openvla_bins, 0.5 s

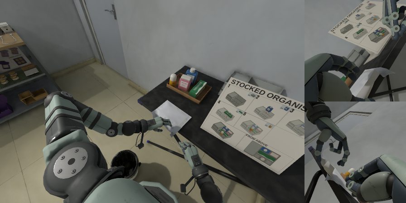R 145 215 563, -21 -14 97, -18 -97 -18, 0, tips 15 43 101, 19 52 108, 4 33 92, -8 34 52. L 70 141 625, 60 37 71, -74 59 32, 47, tips 13 -9 105, 20 -72 105, 5 -65 105, -8 -34 56. Base. Head 35 48. Camera 1328, 0 -67 -75

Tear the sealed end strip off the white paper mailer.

128 128 128 128 128 128 0 128 128 128 128 128 128 128 128 128 128 128 128 135 133 137 128 128 128 57 128 119 127 128 137 127 128 136 126 128 128 128 128 128 128 128 128
